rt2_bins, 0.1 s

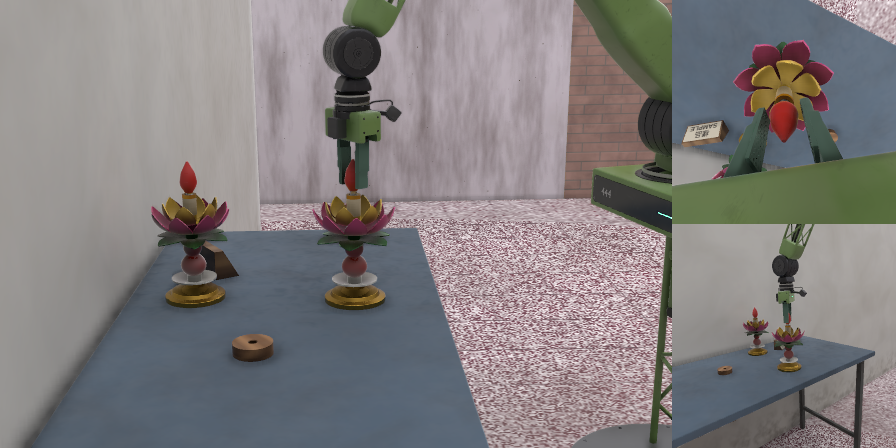R 743 -13 982, 0 0 -100, -33 94 0, 41. Base. Camera 1171 1495 1333, -24 -93 -26, -97 26 -2

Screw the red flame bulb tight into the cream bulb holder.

0 128 128 128 128 128 158 155 128 128 128
